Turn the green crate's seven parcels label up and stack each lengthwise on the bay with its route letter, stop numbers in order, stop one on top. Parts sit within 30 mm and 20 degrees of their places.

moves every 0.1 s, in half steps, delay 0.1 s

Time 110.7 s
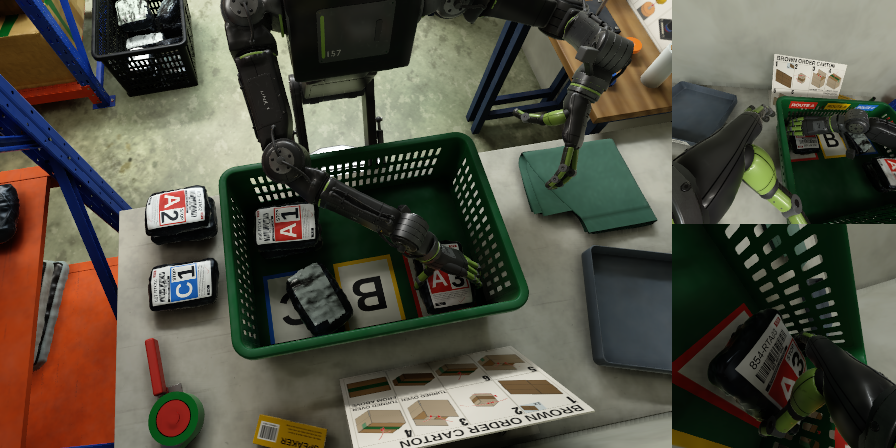C566 R566754326504590457598505519096t516483619i521622613m504620617r487616617l472614595e474697374 L599690375429569489470484594096t515536606i522370607m504369608r488369604l469375583e636690471

hold
hold
R496494502 L494498500
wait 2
R496494502
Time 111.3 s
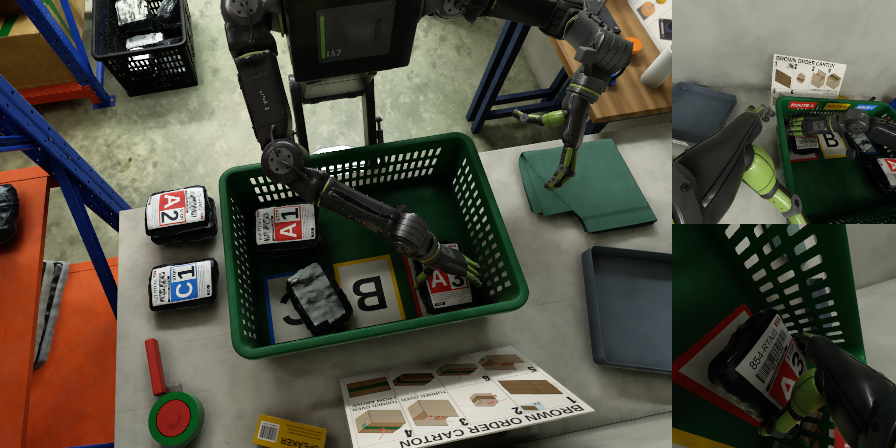C566 R566754326504590457598504519096t516483619i521622613m504620617r487616617l472614595e474697374 L599690375429570489470484594096t515536606i522370607m504369608r488369604l469375583e636690471

hold
Rt497525506
R500506506e506496502
R503518508e510494501
R503522510e512496501
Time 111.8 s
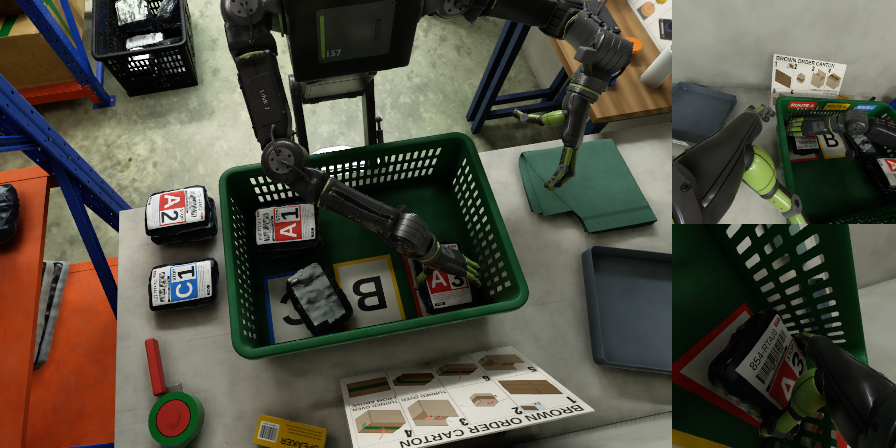C566 R566755327504590457598505519096t515482619i521622613m504620617r487616617l472614595e474697374 L599690375429570489470484594096t515536606i522370607m504369608r488369604l469375583e636690471

R501520508e510500503
R498518506e510502505
R498516504t499526506i500493503m500487504r501494502e510502505
R498514504500498498500e510502503
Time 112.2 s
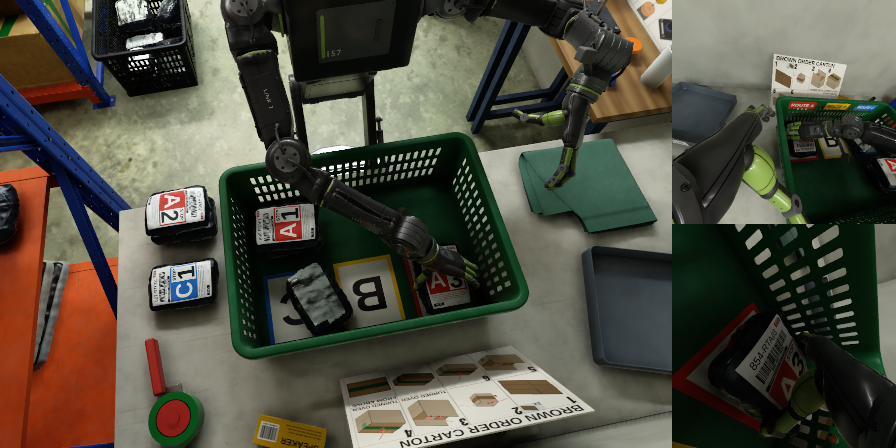C566 R567760328504590457598504519096t514482619i521622613m504620617r487616617l472614595e476697374 L599690375429569489470484594096t515536606i522370607m504369608r488369604l469375583e636690471

R496512504e508504503
Ri500494503m500486503r502492503e508506505
hold
R496508502
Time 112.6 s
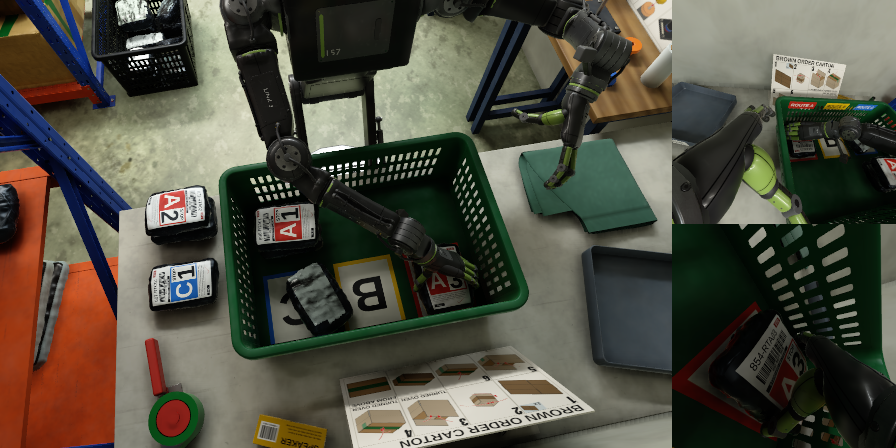C566 R567761328506590457598503520096t513482619i521622613m503620617r487616616l472614595e476697375 L599690375429570489470484594096t515536606i522370607m504369608r488369604l469375583e636690471

Rt502526506
Rt502520506i500495503m500489503r501493503
Rt500507503i500498501m500496501r500498501
Rt499499499i500501499m500501499r500501499l500501499
Rt500497498i500503497m500503497r500503498l500503497
Rt500496498i500504496m500505496r501504497l499505496
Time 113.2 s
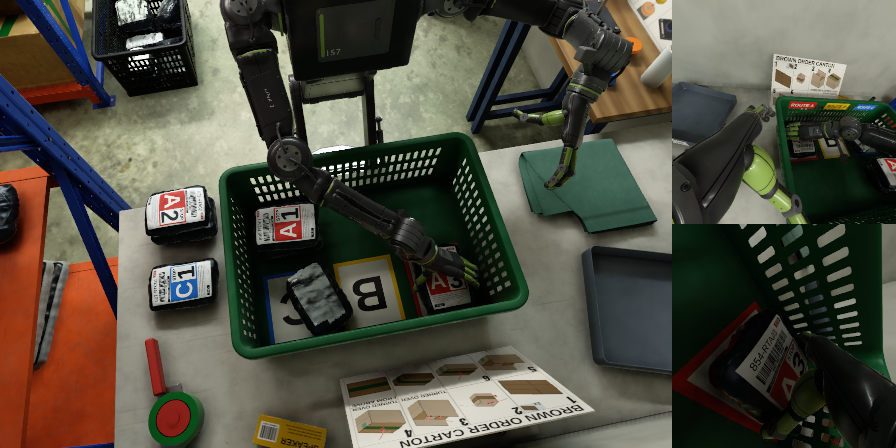C566 R568762327506590457598503520096t513480618i521623612m503621616r486618615l472615594e477697375 L599690375429569489470484594096t515536606i522370607m504369608r488369604l469375583e636690471

Rt500487490i500505496m500509492r501511491l498508492
Rt500486488i500504497r502510491l498508492
Rt501488491r501509492
Rm501501499
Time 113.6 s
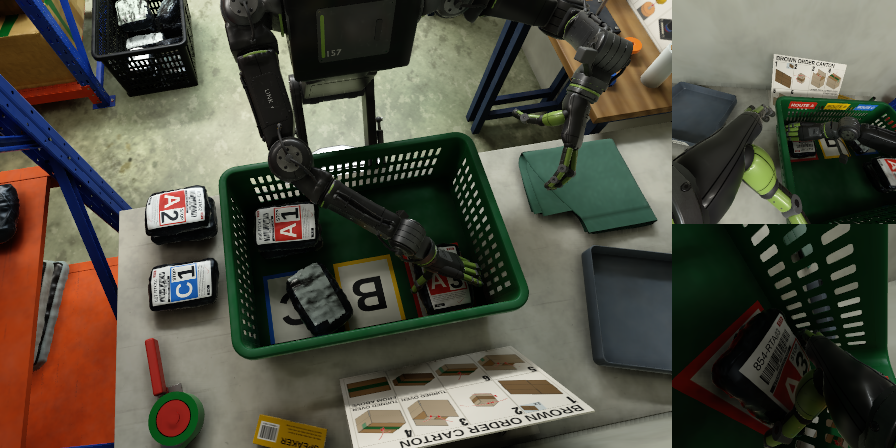C566 R567763328505590457598504520096t506474613i521629607m503630609r488629606l470623586e477698375 L599690375429570489470484594096t515536606i522370607m504369608r488369604l469375583e636690471

Rt508494495r499501499
Rt503498498
hold
hold
R498462504t500501501i500499501r500496503l500499501
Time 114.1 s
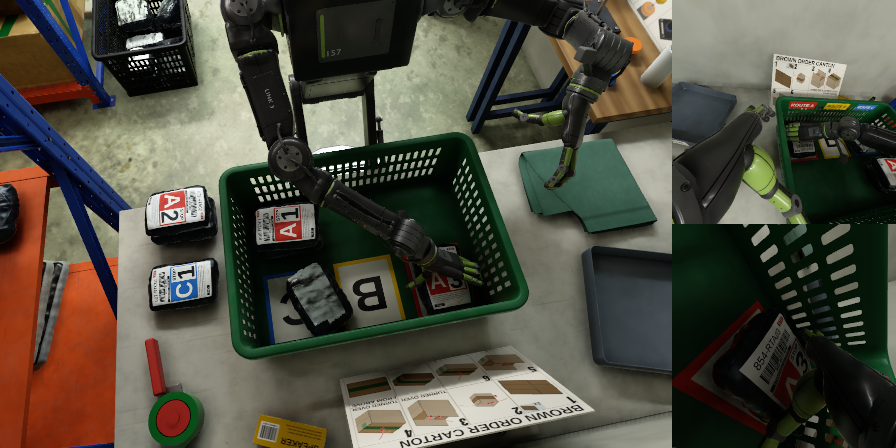C566 R567763328505590457598504520096t515464606i521629607m504630608r487631604l470624585e477698375 L599690375429569489470484594096t515536606i522370607m504369608r488369604l469375583e636690471

R498430502t500506505i500497503m500498501
R487420487491504491500t500502502i500499501m500499500
R474426474482508479500t500507505i500496503m500497502
R467430467478510474500t500501500i500499500m500500501
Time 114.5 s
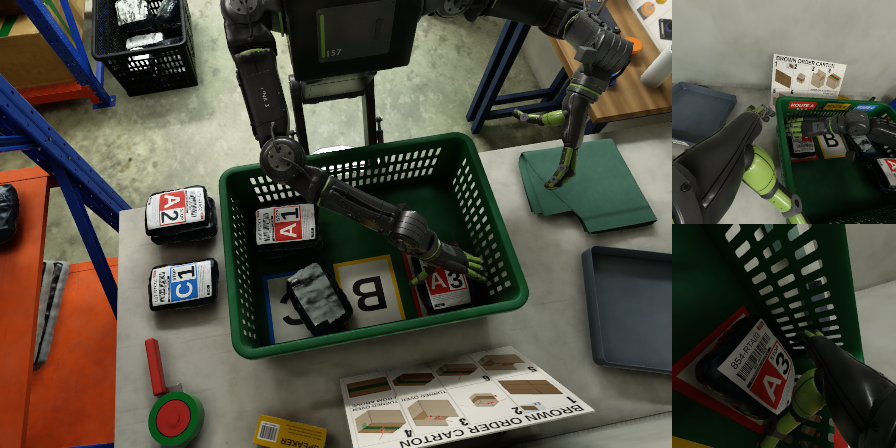C566 R567752327507589455598502519096t515467609i521627609m504629609r487627607l471621588e471693372 L599690375429569489470484594096t515536606i522370607m504369608r488369604l469375583e636690471

R469436468478512472500t500506503i500496502m500498501
R472438472478514474500t500498499i500501500m500501500
R472436474480516478500t500503502i500499501m500499500
R470430474482522479500t500507504i500496502m500497501
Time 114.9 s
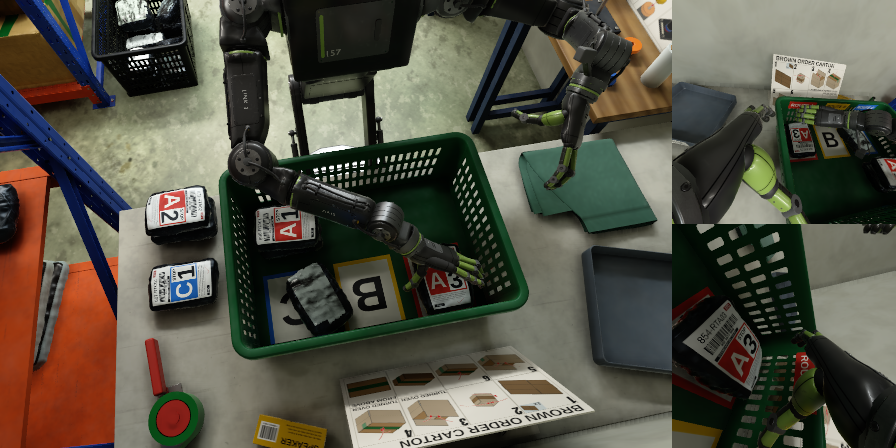C566 R561737319519578440598484511096t515471612i521625610m504628610r487627607l471621588e457694370 L599690375429570489470484594096t515536606i522370607m504369608r488369604l469375583e636690471

R466424477482526481500t500498499i500501500m500500501
R460420483485530485500t500499500i500501500m500500501
R457416489489534487500t500493496i501503499
R453418496493536489500
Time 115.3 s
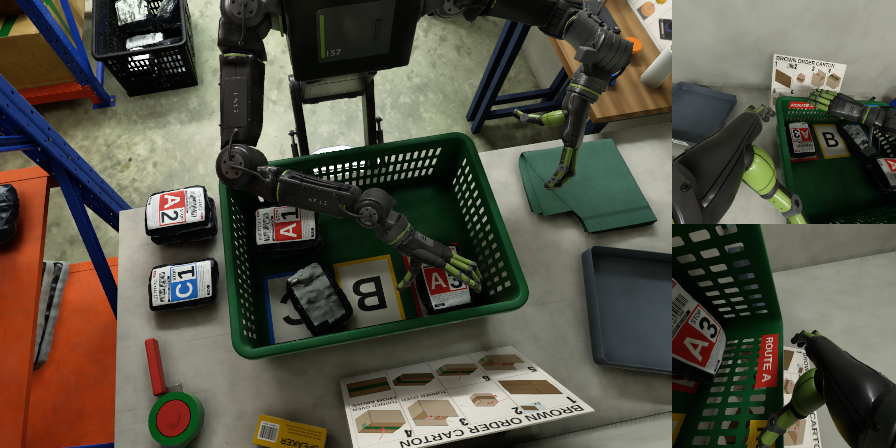C566 R554720313517567428596471495096t515472612i521625611m504627611r487627607l470621588e450701373 L599690375429569489470484594096t515536606i522370607m504369608r488369604l469375583e636690471

R448422502497536490500
R441424509501536492500
R433432516503536492500
R421438521505536492500e484494497
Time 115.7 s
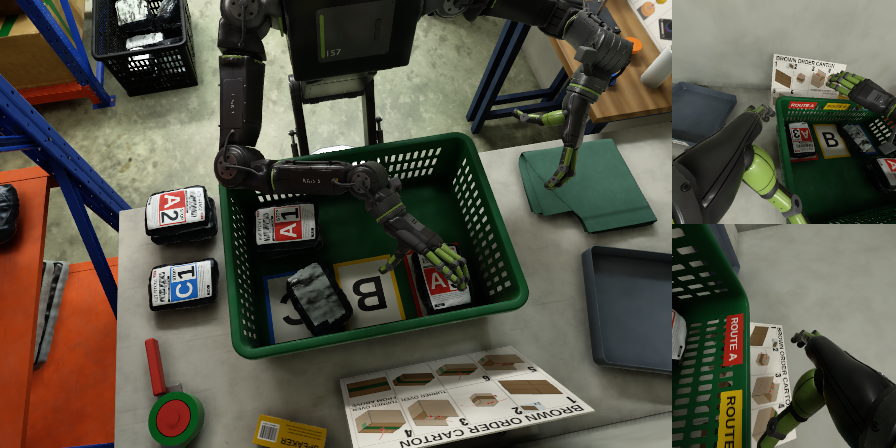C566 R542703313502565424588463471096t515468610i521626610m504627611r487627607l470621588e448703374 L599690375429569489470484594096t515536606i522370607m504369608r488369604l469375583e636690471

R412446525509536491500e476490496
R404452526513532491500
R400460526515528493500
R398470526515526493500
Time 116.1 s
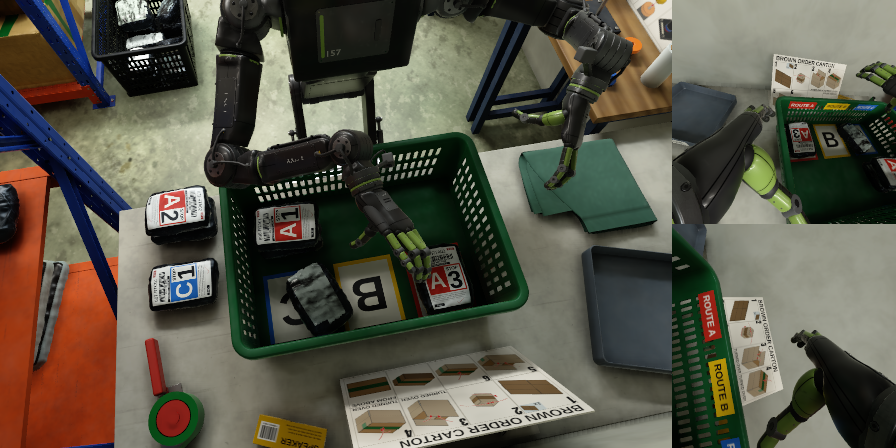C566 R523691317489570430574459447096t515467610i521626610m504627611r487627607l470621588e443702374 L599690375429569489470484594096t515536606i522370607m504369608r488369604l469375583e636690471

R394476525515522493500
R394484525517520493500
R392490523517518493500
R392498523517514493500
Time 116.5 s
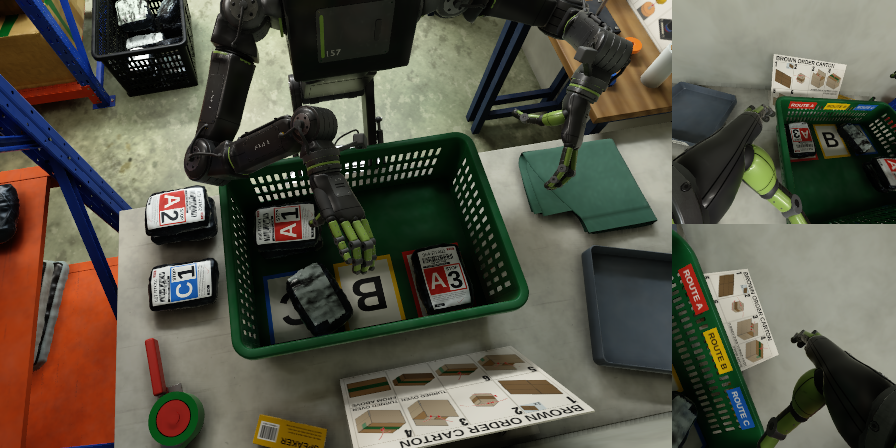C566 R500686322482578440560461431096t515467610i521626610m504627611r487627607l470621588e431701377 L599690375429569489470484594096t515536606i522370607m504369608r488369604l469375583e636690471

R390502523516514495500
R389506521516514495500e419492541
R391510521516512495500
R394516523514510495500
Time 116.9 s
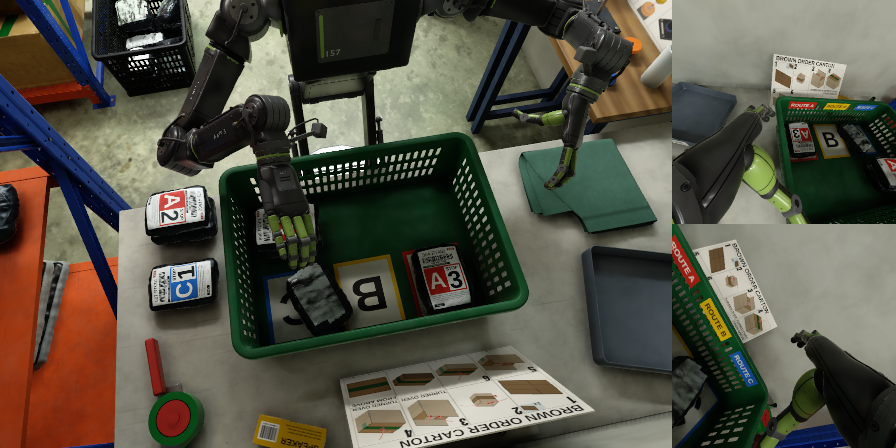C566 R476687327481586452550466420096t515467610i521626610m504627611r487627607l470621588e415700384 L599690375429569489470484594096t515536606i522370607m504369608r488369604l469375583e636690471

R396522525514512495500
R396526525514512497500
R398530524514512497500
R400534528514512499500
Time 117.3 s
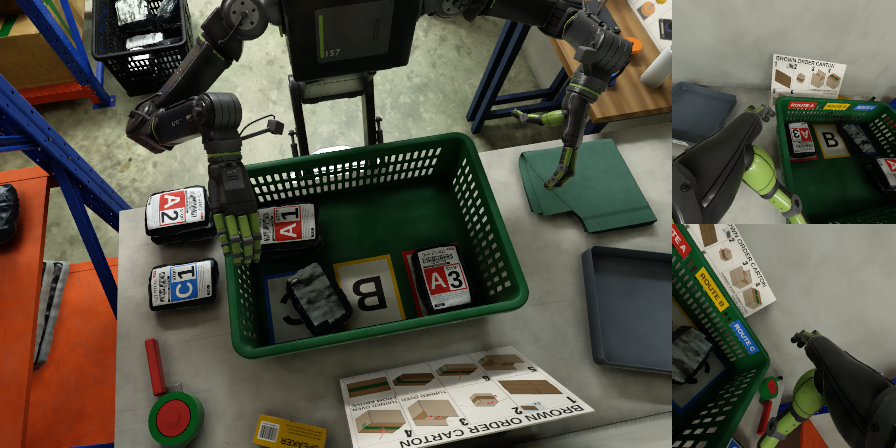C566 R453692332481591463542473413096t515467610i521626610m504627611r487627607l470621588e397699399 L599690375429569489470484594096t515536606i522370607m504369608r488369604l469375583e636690471

R406538534514512501500e445480587
R411542535514512503500e463494581
R417546539514510503500e480514578
R417550545514510503500e496536577
